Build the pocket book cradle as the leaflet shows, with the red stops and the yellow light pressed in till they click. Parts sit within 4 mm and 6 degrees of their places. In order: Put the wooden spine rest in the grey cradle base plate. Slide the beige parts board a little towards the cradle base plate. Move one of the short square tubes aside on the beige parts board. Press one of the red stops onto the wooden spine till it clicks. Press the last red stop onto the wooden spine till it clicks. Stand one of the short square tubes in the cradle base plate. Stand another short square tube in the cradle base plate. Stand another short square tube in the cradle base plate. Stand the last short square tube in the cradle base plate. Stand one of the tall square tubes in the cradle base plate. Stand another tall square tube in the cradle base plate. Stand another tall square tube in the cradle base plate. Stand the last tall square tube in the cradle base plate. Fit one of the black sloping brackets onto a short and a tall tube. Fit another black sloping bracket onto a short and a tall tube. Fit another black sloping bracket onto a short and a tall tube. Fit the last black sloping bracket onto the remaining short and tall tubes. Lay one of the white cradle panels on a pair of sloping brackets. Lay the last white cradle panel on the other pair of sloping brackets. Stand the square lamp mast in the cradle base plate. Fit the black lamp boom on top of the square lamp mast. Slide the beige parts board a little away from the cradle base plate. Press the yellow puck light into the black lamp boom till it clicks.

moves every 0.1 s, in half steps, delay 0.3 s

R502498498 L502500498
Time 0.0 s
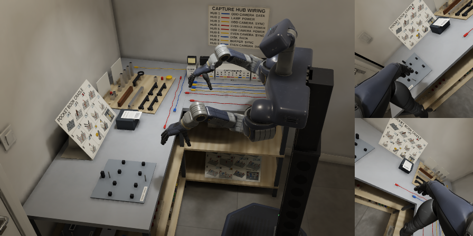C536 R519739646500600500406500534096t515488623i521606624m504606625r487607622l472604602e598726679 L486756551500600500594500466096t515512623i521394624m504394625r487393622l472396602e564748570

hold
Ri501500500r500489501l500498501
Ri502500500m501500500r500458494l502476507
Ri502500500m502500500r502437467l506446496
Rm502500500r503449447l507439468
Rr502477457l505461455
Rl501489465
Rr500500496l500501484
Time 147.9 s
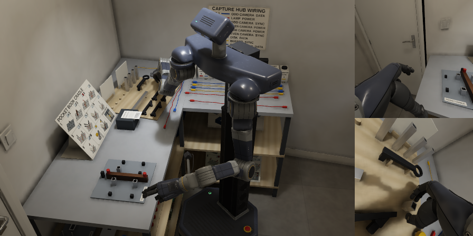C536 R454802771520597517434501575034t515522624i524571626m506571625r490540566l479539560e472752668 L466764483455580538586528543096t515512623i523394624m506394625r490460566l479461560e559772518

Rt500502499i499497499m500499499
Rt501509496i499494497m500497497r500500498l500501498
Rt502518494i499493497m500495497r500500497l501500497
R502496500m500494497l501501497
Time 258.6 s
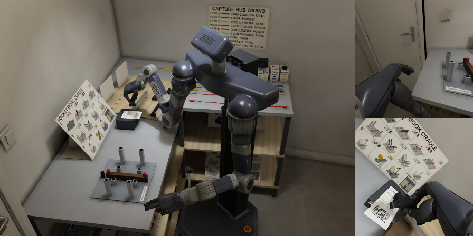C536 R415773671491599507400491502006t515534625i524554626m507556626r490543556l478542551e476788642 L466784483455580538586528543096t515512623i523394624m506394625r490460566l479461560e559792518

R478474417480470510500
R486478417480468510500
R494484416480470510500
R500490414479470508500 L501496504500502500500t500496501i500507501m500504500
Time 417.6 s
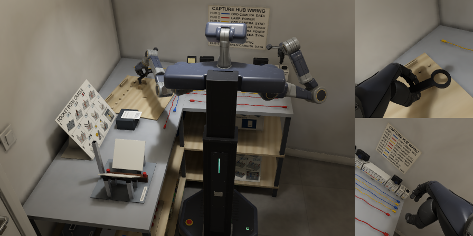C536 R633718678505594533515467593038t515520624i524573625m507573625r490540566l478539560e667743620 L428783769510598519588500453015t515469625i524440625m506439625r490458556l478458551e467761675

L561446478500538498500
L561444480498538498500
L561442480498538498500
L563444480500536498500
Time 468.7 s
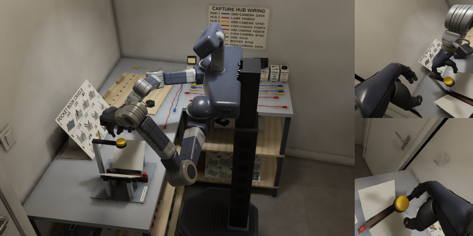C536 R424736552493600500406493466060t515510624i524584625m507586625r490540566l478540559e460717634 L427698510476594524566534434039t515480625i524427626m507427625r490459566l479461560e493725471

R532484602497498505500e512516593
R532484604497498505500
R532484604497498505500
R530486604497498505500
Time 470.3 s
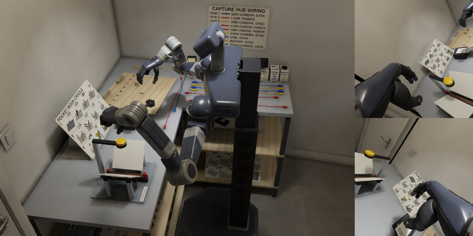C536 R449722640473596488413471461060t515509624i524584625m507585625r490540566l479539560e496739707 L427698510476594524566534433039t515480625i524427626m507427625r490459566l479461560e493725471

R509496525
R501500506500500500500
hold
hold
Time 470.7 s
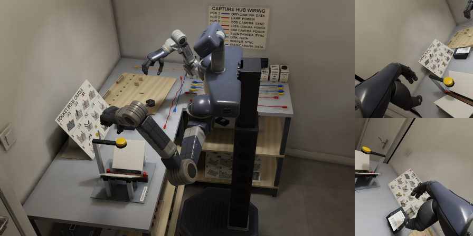C536 R454720657470594487414467461060t515509624i524584625m507585625r490540566l479539560e511744713 L428698510476594524566534433039t515480625i524427626m507427625r490459566l479461560e493725471

hold
hold
hold
hold
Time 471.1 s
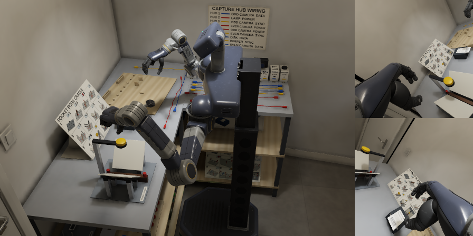C536 R454720658470594487414467461060t515509624i524584625m507585625r490540566l479539560e512745713 L427698510476594524566534433039t515480625i524427626m507427625r490459566l479461560e493725471

hold
hold
hold
hold
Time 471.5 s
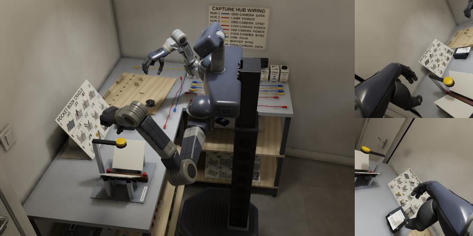C536 R454720658470594487414467461060t515509624i524584625m507585625r490540566l479539560e511745713 L427698510476594524566534433039t515480625i524427626m507427625r490459566l479461560e493725471

hold
hold
hold
hold
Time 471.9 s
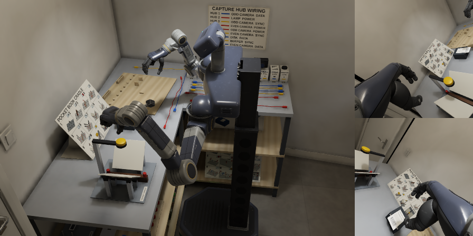C536 R454720658470594487414467461060t515509624i524584625m507585625r490540566l479539560e511745713 L427698510476594524566534433039t515480625i524427626m507427625r490459566l479461560e493725471

done
